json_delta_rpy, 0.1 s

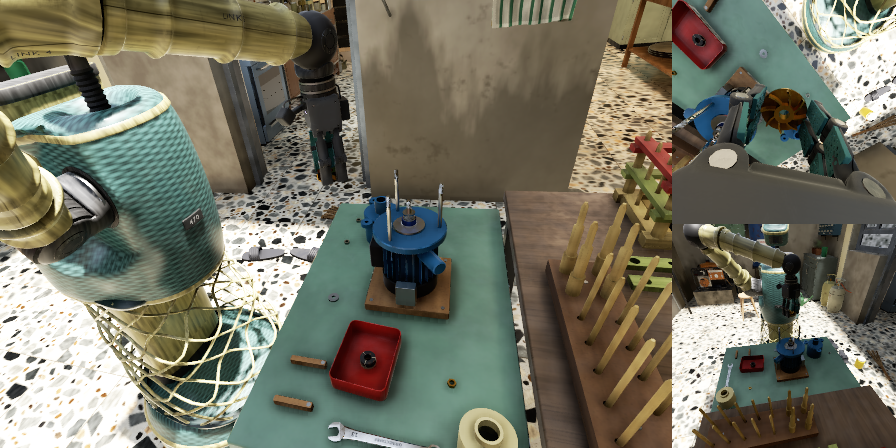R 554 83 274, 0 0 -100, -65 76 0, 55. Camera 891 -493 597, -42 71 -57, 89 43 -13

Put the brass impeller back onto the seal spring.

{"arm": {"position": {"x": 23.4, "y": -1.5, "z": 7.6}, "grip": 0.44}}
